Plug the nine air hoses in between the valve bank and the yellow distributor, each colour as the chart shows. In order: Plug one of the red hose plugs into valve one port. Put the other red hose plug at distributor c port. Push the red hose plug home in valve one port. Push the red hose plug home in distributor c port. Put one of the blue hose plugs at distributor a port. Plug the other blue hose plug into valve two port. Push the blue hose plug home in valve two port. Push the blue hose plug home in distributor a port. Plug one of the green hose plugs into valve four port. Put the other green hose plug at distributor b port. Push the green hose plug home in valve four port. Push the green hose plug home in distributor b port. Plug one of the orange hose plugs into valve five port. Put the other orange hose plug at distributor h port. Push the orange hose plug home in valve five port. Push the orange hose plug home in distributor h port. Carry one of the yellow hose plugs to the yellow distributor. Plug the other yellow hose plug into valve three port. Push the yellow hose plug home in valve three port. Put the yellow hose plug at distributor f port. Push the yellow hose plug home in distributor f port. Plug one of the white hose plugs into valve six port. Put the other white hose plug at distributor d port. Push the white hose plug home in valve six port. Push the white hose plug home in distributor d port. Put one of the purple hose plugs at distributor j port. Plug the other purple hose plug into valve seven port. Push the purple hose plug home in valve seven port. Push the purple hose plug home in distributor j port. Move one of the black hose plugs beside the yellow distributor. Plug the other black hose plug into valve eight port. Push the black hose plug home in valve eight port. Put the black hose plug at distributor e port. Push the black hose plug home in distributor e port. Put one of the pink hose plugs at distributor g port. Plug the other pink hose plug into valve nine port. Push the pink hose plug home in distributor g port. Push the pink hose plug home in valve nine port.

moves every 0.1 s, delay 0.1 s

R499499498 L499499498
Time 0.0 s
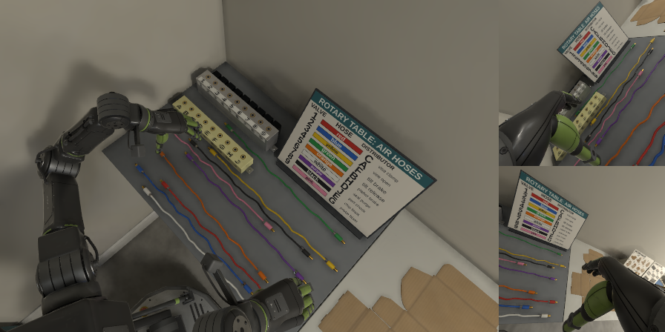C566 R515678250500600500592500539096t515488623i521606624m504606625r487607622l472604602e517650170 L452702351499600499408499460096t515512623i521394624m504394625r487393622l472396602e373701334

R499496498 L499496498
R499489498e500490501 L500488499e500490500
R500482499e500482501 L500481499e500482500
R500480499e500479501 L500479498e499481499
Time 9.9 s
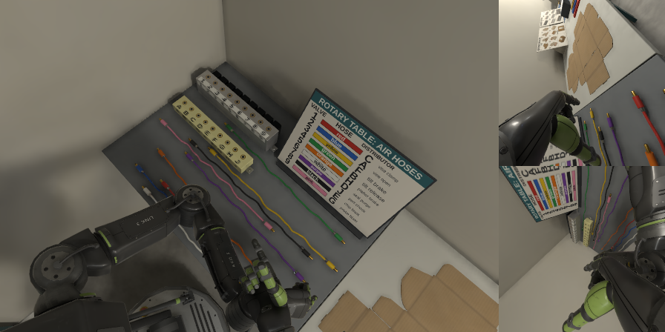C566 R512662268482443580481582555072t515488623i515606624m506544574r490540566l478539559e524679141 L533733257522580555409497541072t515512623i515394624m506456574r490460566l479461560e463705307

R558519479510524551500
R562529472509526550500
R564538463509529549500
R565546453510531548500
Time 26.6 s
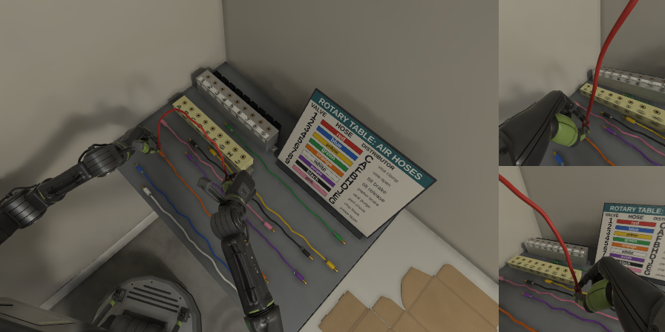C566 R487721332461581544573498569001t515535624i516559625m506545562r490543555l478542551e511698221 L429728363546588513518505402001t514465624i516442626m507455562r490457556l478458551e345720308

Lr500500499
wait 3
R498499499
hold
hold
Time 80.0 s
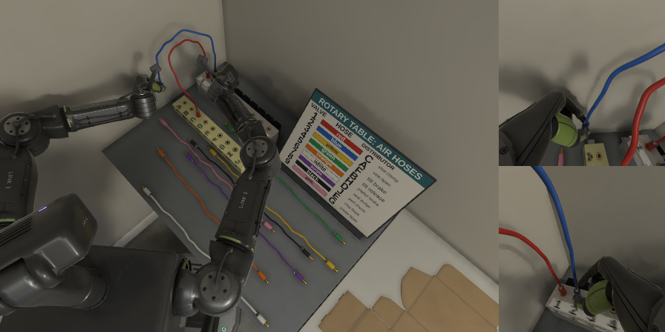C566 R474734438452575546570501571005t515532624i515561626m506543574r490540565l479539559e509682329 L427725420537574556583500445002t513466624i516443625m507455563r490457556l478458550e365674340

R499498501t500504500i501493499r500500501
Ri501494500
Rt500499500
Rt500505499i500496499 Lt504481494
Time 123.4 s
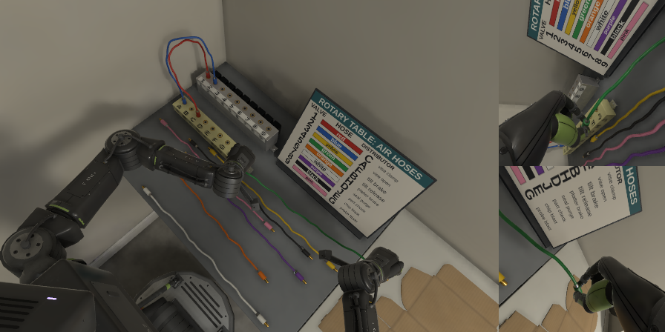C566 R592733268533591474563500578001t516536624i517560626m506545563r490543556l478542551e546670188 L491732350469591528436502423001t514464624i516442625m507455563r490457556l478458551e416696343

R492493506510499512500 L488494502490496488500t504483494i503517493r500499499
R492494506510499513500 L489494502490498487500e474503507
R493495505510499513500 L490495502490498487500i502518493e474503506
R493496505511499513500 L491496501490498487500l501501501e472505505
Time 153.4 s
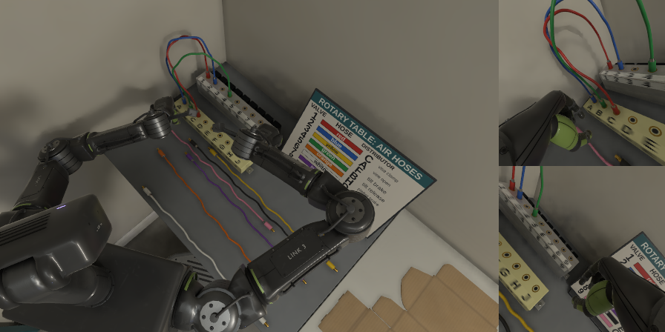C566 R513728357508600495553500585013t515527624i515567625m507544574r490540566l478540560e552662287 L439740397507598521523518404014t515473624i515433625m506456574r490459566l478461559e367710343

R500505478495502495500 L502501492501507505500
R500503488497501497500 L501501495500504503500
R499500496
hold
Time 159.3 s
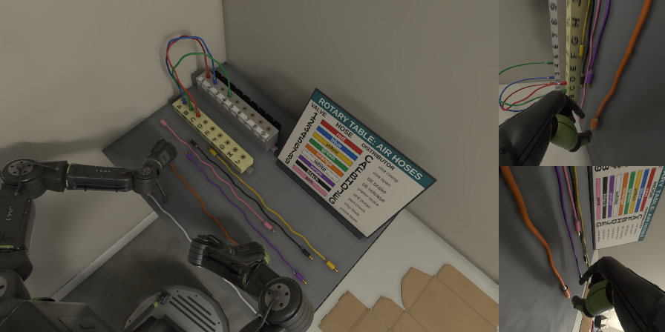C566 R512756272548568445576500565013t515527624i515567625m507544574r490540566l478540560e520676245 L425756372453569555424500435014t515473624i515433625m506456574r490459566l478461559e356699322

R499511494t500508498i501492498m500500498r500500499l501500499 L500508501t501488497i501510498m500500498r500500499l501500499
R499515494500501500500t500503499i500497499m499500500r501500500l501500500 L501512501500501501500t500496500i500502500m500500499r500501500l501500500
R500513496t501508498i501493498m500500498r500500498l501500498 L500512500t501488497i501511497m500500498r500500498l500500499
R500509498t500499501i500502501m500500501r500500501l500499500 L500509499t500502501i500499501m500500501r500500501l500500501
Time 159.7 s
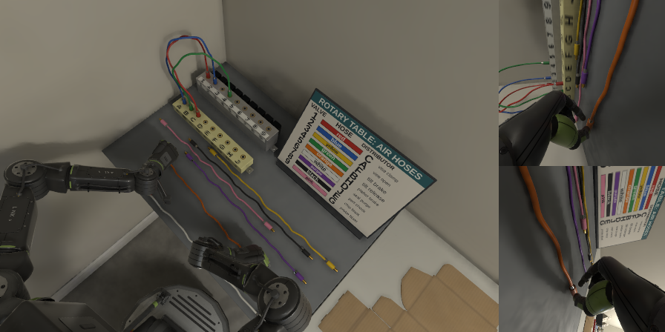C566 R512761270547568444577500564005t515533623i516561624m506544573r490540565l479539559e519680245 L425761373452568556424499435003t515465623i516439624m506456573r490460565l479461559e357701321

R500507499t501504499i501496499m500500499r500500499l500500499 L500506498t499506501i499497501
R500504499t499494502i499505502m500500502r500500501l500500501 L500505498t500509502i499494502
Rt500495501r500500501
Rt500494501
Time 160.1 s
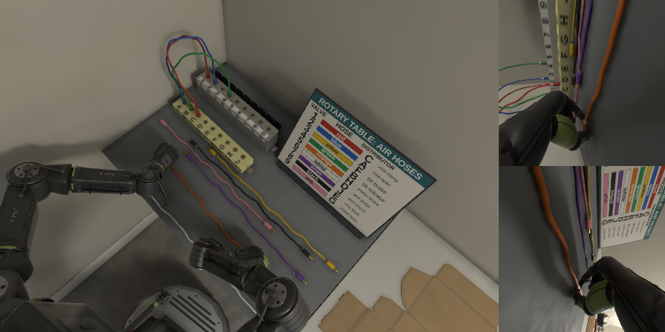C566 R512763270547568444577499564007t514531624i515563625m507543574r490540565l479539559e519682246 L425762373452568556424500435009t514471624i515438625m507456574r490460566l479461560e358702321

Rt501496501i500504501 Li499495501
R501502499i499504501 Lt501501500
R501501499t501505500i500497500 L500501499t501494500i500501501
Rt501506500i500496500 L500500498i500502501
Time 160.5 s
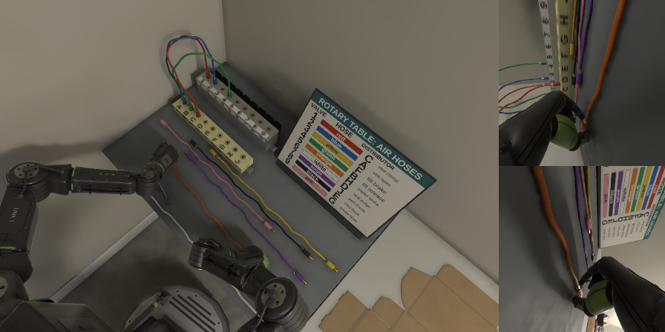C566 R512763270548568444577499564010t514528625i515563625m507543574r490540566l479539559e518682246 L425762373452568556424500435010t514472625i515437625m507456574r490459566l479461560e358702321

Rt501507500i501495500 Lt501494500i501503501
R501500498t501506500i501494500 L500500499t501494500i501506500
Rt501506500i501494500 Lt500494500i501506500
Rt501508498i501492498 Lt500493498i501508498
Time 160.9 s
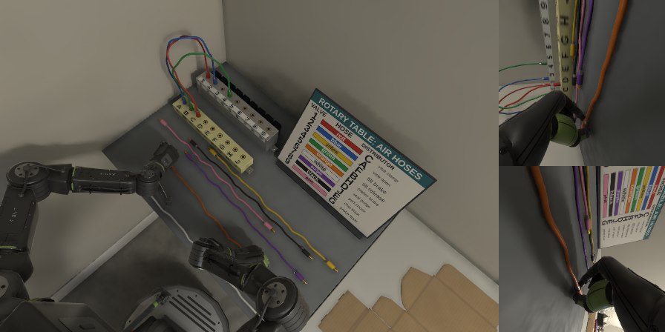C566 R512763271548568444577499564003t514534625i515560626m507543574r490540566l479539559e519682246 L425762373453568556423500436003t515466625i515440626m507456574r490459566l479461560e358702321

R500500498t503522491i504478490m500500497r500500498l500500498 L500499497t502479491i504522490m500500498r500500498l500500498
R499498499t505534483i507466481r500500497 L501497496t505466483i507534481m500500497r500500497l501500497
R498494501t505537480i508463478m500500497l501500497 L502494496t506463480i508537478m500500497
R498490501t505535482i507466481m500500497r500500497 L502490496t504470486i506529485m500500497r500500497l501499497
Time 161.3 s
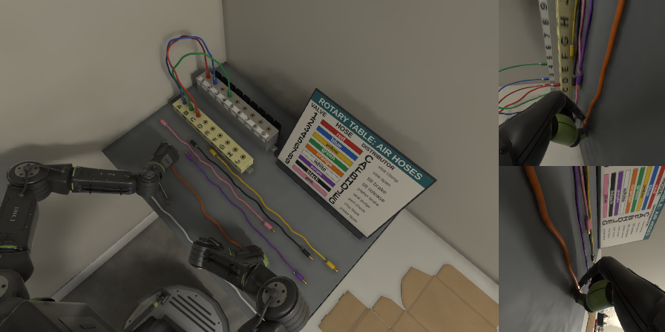C566 R512762271547568444577500564000t515536624i516558625m507544572r490540564l479539557e519681246 L426761372452568556424499436000t515464624i516442625m507456571r490460563l479461557e358701321

R498491500t503527488i505473487m500500497r500500497l501501498 L501490496t503478491i504522490m500500497r500500497
Rt502519493i503480492m500500497l501500498 Lt502483494i503517493m500500497l500500498
Rt502518494i503481493m500500497r500500497l500500498 Lm500500497r500500497l500500498
Rm500500497l500500498 Lt503483494m500500497l500500498
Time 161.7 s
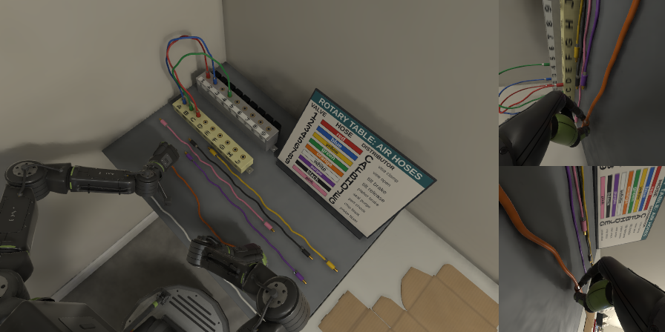C566 R511760271547568444577500564001t514536624i516559626m507544568r490540560l479540555e519680246 L426759371452568556424499435001t514465624i516441626m507456568r491460560l479460554e357701321

Rt503519493m500500497r500501497l500500498 L501498499
Lm500500497r499499497l500499498
R500498499500500501500m500500497r500501498l500501498 L501497499500500499500
R501492499503500503500 L501492499497500497500
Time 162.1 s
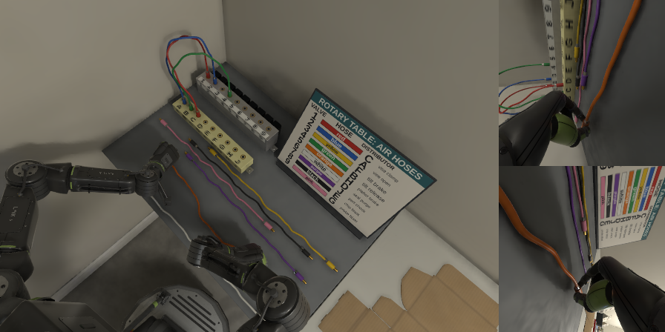C566 R511760271547568444577500564001t514535625i516559626m507544565r490541558l479540552e519680246 L426759372453568556424500435001t515465624i516442626m507456565r490459557l479459552e357701321

R504485500507500506500e512484489 L501486499494499494500m500499498r500499499l500499499e497497500
R507480501510499508500m500501499r499501499l500501499 L502480499490498492500e490488501
R510478501512498510500 L502477498488498490500e490483502
R512478502513498511500 L504476498488498489500t503481493i504519492r500498499
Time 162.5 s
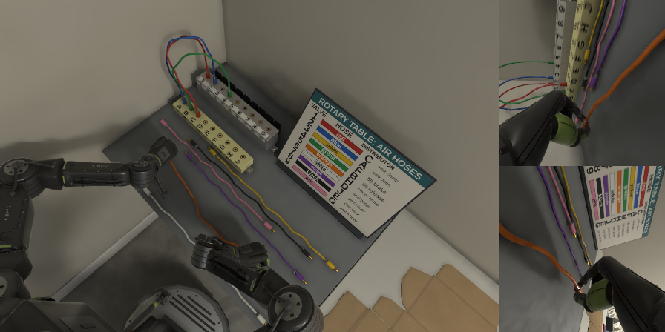C566 R514753273539580455576500566001t514535625i516559626m507545563r490542556l478541551e527671238 L427752371460580545425500434002t515465624i516442625m507455563r490458556l478458551e353696322

R514478504513498511500r500502499 L505478498487498488500t503483493i503517493
R515480505513498511500 L505480499488497488500
R516482506513498511500 L506481499488497489500t503483494
R517483507513497511500 L507483499488497489500
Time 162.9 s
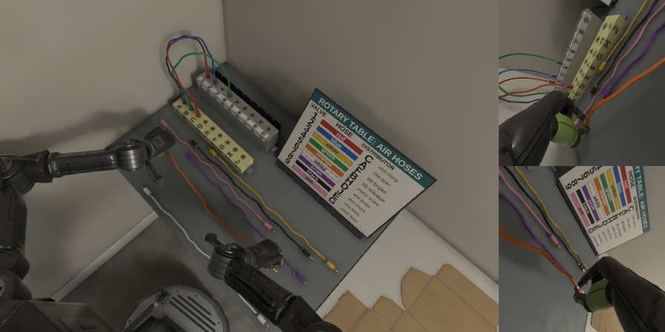C566 R520744276525593473573500568001t514535625i516559626m507545563r490543556l478542551e537666221 L430744370475593527427500431002t515465624i516442625m507455563r490457556l478458551e350692321

R518484507513497511500e514494463 L508484498488496488500
R518486508513497511500 L509485497489496488500
R519488509512497511500 L509486496489496488500
R520489510512497511500t503521492i503479491 L510488496489496487500
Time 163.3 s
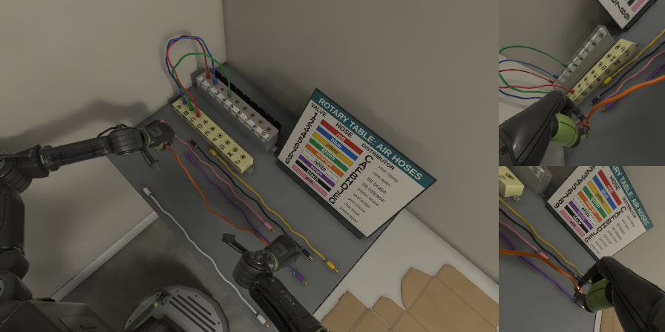C566 R526739281511599490570499571001t514535625i516559626m507545563r490543556l478542551e542664209 L434739369489599511431501428002t515465624i516442625m507455563r490457556l478458551e349690321

R519490511512497511500t503519493i503481492 L511490496489496487500
R519492512512497512500t504521492i504480491 L512492495489495488500
R519493512512497512500t504525490i505476489 L513493494490495488500
R519494514512497512500t504528488i505473487 L515495493490495487500
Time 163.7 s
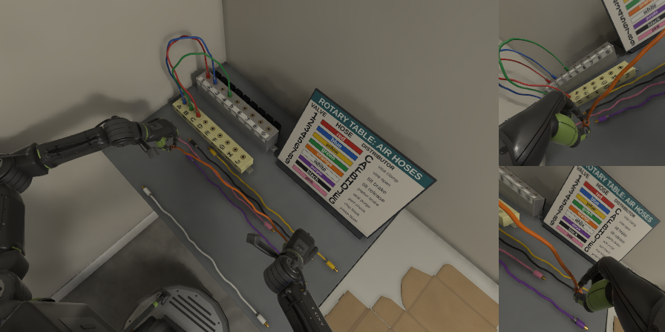C566 R535735288491599509567499574001t515535625i516558626m507545563r490543556l478542551e546668193 L441735366511599493437501422002t515465624i516442625m507455563r490457556l478458551e349691321

R518496515511497512500t505532485i506469484e501505492 L516496493490495487500
R517497516511497512500t504528487i505473487 L518497492490495487500e504503501
R514498517511498511500t505532485i506470484 L520499491491495488500
R503499515508504508500t505535483i507466482 L521497491495490492500
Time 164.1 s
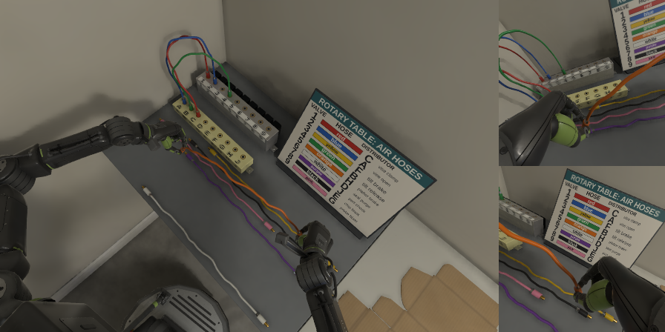C566 R542734296473593524564499577001t515536624i516558626m507545563r490543556l478542551e546671191 L450734363531593480444501417002t515465624i516442625m507455563r490457556l478458551e350693321

R491498512505511504500t506537480i508463478 L522496490498486496500
R485497510503514502500t505535482i507466481 L523494490500484497500
R484497510503515502500t504528488i505473487m500500499 L522494490500483498500
R484498510503514502500t503519493i504480492m500501498r500500499l500501499 L523494490500483498500
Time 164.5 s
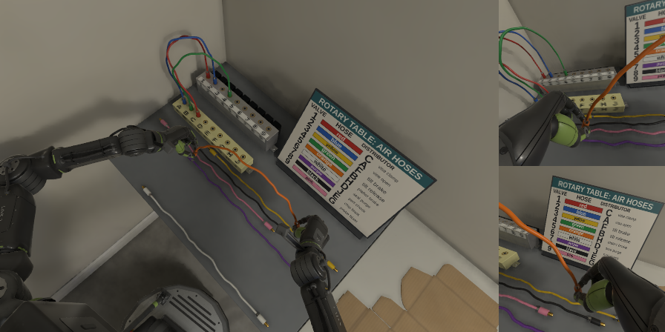C566 R537734302473590535577498563000t515536624i516558626m507545563r490543556l478542551e546673196 L460732360539591487465502406002t515465624i516442625m507455563r490457556l478458551e358696323

R485498510503514502500t503518494i503482493m500500499l500501500 L524494491500483498500t503480493i504519493
R486498511503514502500 L523494491500483498500t503482494i503517494
R486497510503514502500i500481492m500500501e496501521 L522494491501484498500i502517493
R488497508503511501500 L518495493501487498500t503484494i501518492
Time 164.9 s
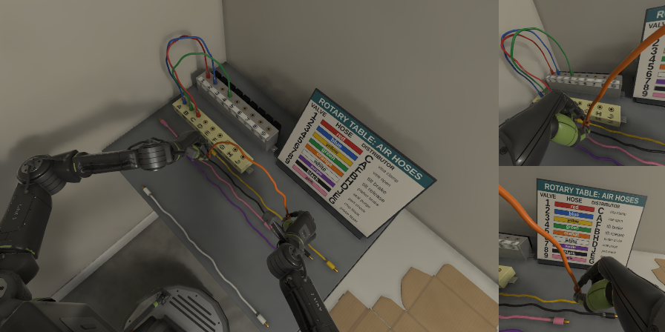C566 R531733307479587544589499545001t515535625i516558626m507545562r490543555l478543550e544675204 L471730357544590498490503401001t515464624i517441626m507455563r490457556l478458551e371699324

R491498505502508501500 L512496495500491499500i502518493e522499501
R494499502501504501500 L506497497500495500500
hold
hold
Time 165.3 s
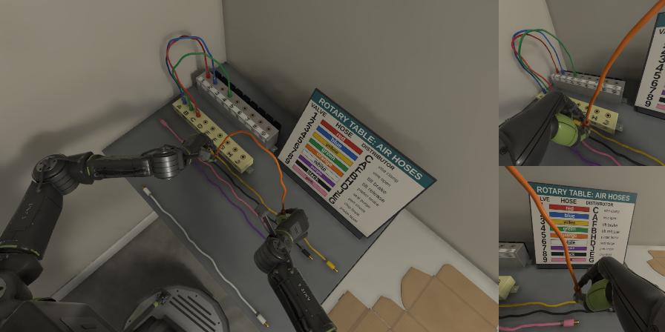C566 R529733309482586547592499539002t515535625i516558626m507545562r490543555l478543550e544676207 L475729356545589503499503400001t516464624i516441626m507455563r490457556l478458551e376698325

hold
hold
Rt504520493i503482493r500500501l501499500
L499499499
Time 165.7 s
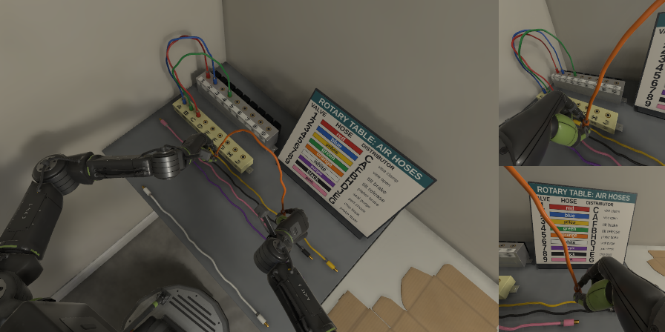C566 R529733309481586547592499539002t515535625i517558626m507545562r490543555l478542550e544676207 L475729356545589503499503400001t516464624i516441626m507455563r490457556l478458551e376698325

hold
hold
L499499499
B504502500
B514506500
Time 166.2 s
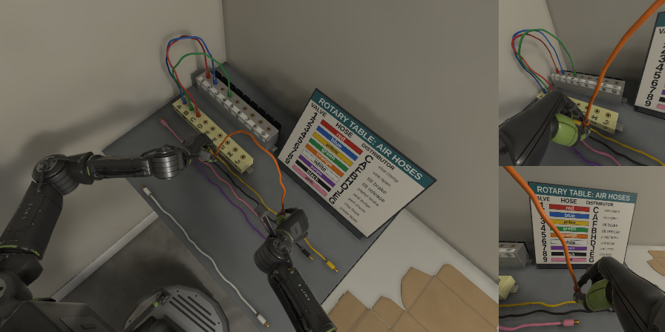C566 R529733309481586547592499539001t515535625i518559626m507546562r490543556l478542551e544676208 L475729356545589503499503400001t516464624i516441626m507455563r490457556l478458551e376698325

B526510501
R500501505 B536514501
L500503505499500500500 B541517501
B542517501
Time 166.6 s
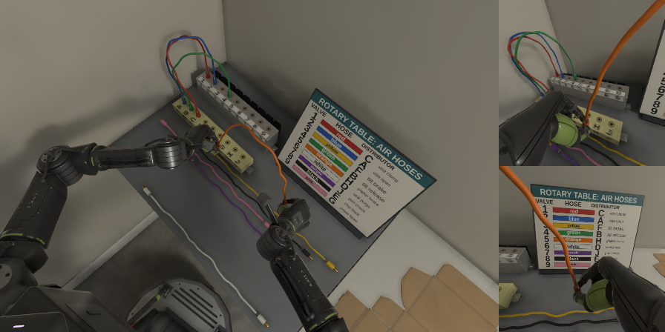C566 R532733322481586547592499539001t515535625i518559626m507546562r490543556l478542551e547676223 L477729369545589503499503400001t516464624i516441626m507455563r490457556l478458551e379699340

B539516501
B531513501
L498495494 B520508500
hold
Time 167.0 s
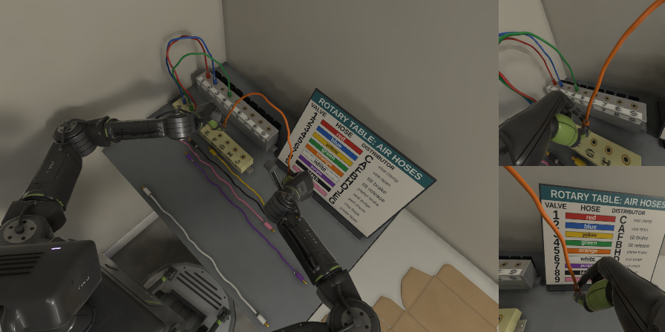C566 R535733339481587546592499539001t515535625i518559626m507546562r490543556l478542551e550676236 L480730386545589502500502400001t516464624i516441626m507455563r490457556l478458551e381698353

hold
hold
hold
Rt504519493
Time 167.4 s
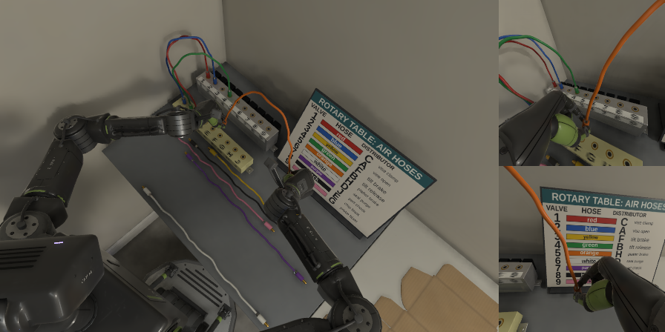C566 R535732339481586547592498539001t515535625i518559626m507546562r490543556l478542551e551676238 L480728385545589503500503400001t516464624i516441626m507455563r490457556l478458551e382698355

hold
hold
Lt501484494i503518493
hold
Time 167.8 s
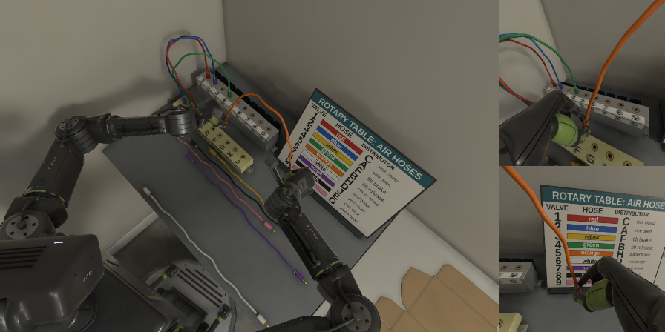C566 R535733340481586547592499539002t516535625i518559626m507546562r490543556l478542551e550676238 L481729387545589502500503400001t516464624i516441626m507455563r490457556l478458551e382698355

hold
hold
hold
hold
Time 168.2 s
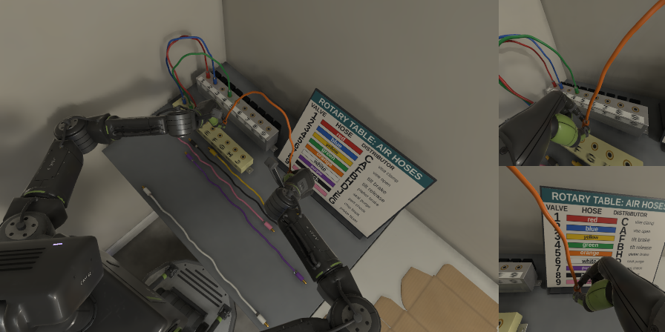C566 R535733340481586547592499539002t517535625i518559626m507546562r490543556l478542551e550676238 L481729386545589503500503400001t515464624i516441626m507455563r490457556l478458551e382698355

hold
hold
hold
hold
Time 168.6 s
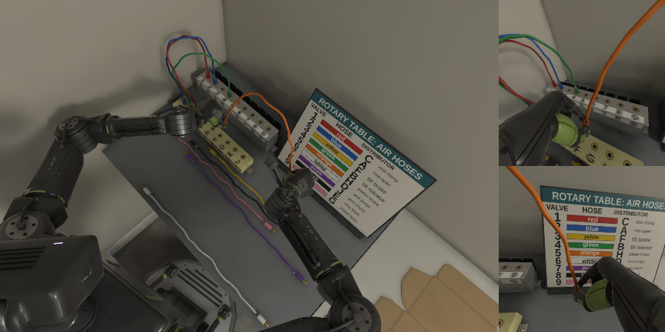C566 R535733340481586547592499539002t517535625i518559626m507546562r490543556l478542551e550676238 L481729386545589502500503400001t515464624i516441626m507455563r490457556l478458551e382698355

hold
R495497502500503501500 L502492506501496500500
R490494504499505501500 L504484513502491500500
R486492506498507501500 L505479518503487499500
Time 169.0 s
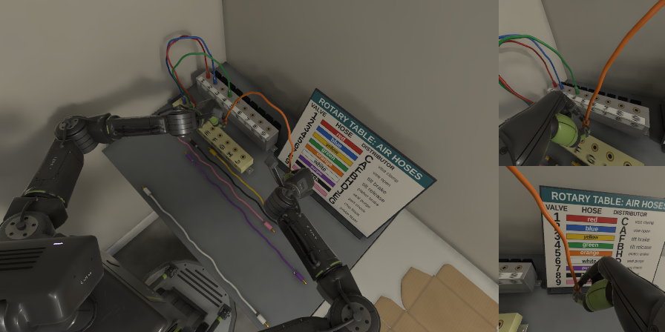C566 R534732341482586547593500537002t517535625i518559626m507546562r490543556l478542551e550675241 L482727388545589505504504400001t515464624i516441626m507455563r490457556l478458551e385697355

R483490508498509502500 L504478519504485498500
R482489508498510502500 L499484512503485495500
R482489508498510502500 L492492503502485493500
R482489509498510502500e487492526 L487497498501486491500
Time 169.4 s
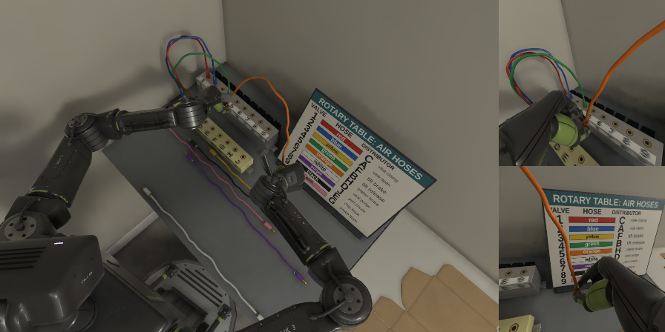C566 R528729344485587547597503525002t517535625i518559626m507546562r490543556l478542551e547674248 L483720395546587517523507403001t515464624i516441626m507455563r490457556l478458551e390696355

R483489510499510502500 L486498496501486490500e495506499
R487489515502509502500 L486499496501486491500
R493490521505507501500 L488500498501486491500
R500492524507504499500 L495507506501488492500
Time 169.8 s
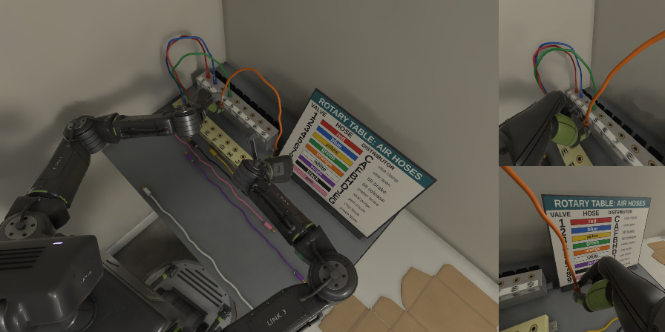C566 R521724351490586549599506509002t517535625i518559626m507546562r490543556l478542551e540672261 L476719395553579531547503412001t515464624i516441626m507455563r490457556l478458551e388700355

R506493524509501498500 L504513517501491494500
R508493524511500498500 L513518527500495497500
R508494523511500497500t504521492i502480492 L519519531500498499500t502482494i504520492e522503496
R506495519508500498500t504525489i503476489 L517516527t503478491i505524489e521499497
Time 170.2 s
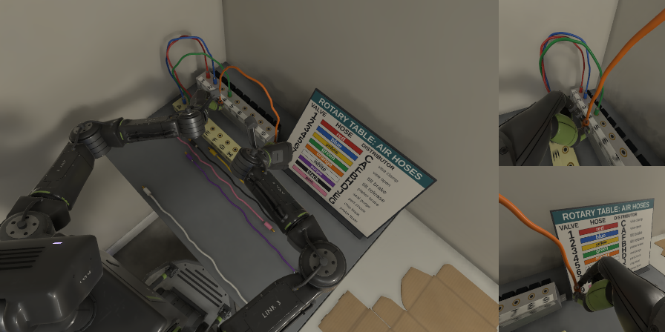C566 R523721363493579561600502508002t517535625i518559626m507546562r490543556l478542551e537674265 L479726405555575538558500418001t515464624i516441626m507455563r490457556l478458551e394703353

R504495513506500499500t504529487i503472486 L512510519t503475489i505527487
R502496505t504527488i503474487 L505504509t504471487i505530484
Rt502518493i503482493r499500499 Lt505468485i507533482
Rt501518493 Lt505469486i507532483
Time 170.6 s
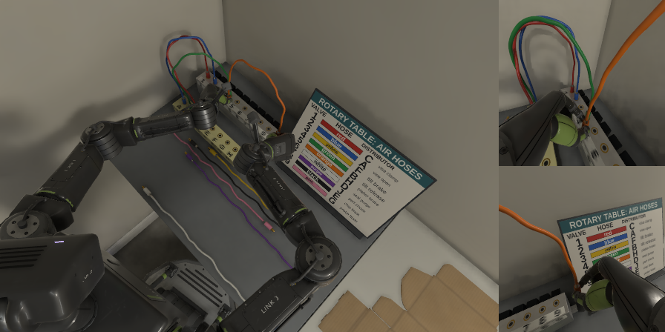C566 R525720368494575566600500508001t519536625i516558625m507546562r490543556l478542551e536675266 L484731412555575538558500418001t515464624i516442625m507455563r490457556l478458551e398703352

Rt500518493 L500498499t504476490i505525488m500500499l500499499
Lt503484494i503517493
hold
hold
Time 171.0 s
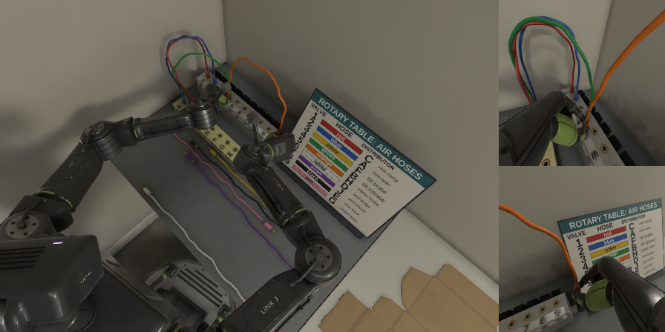C566 R525720368495575566600500508001t518536624i516559626m507546562r489543555l478542550e536675266 L484731412555574538558500418001t515465624i516442625m507455562r490456556l478458550e398703352

R499499499t499518493 Lm500500501l500501501
hold
L504501500
L511504503501500500500
